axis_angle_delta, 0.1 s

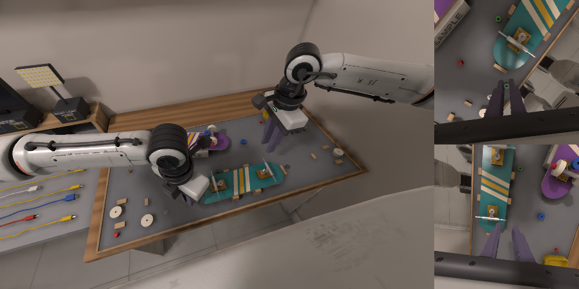R 399 -269 946, 0 0 -100, 100 -2 0, 26. L 320 15 880, 0 1 -100, -74 -67 0, 12. Base. Camera 142 -21 1349, 59 -17 -79, -28 -96 0

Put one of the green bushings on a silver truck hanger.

right position: 0.0 0.0 0.0; rotation: 0.99 0.14 -0.06 0.1
left position: 1.1 -3.8 1.3; rotation: -0.03 0.01 -1.00 15.0; gripper: 0.6
base: 0.0 0.0 0.0
